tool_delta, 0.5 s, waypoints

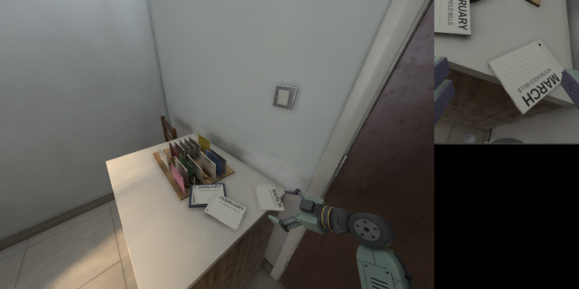R 235 471 359, -52 53 68, 60 -34 72, 114. Base. Camera 552, 0 50 86, 100 0 0

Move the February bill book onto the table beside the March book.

R597428567526435500500
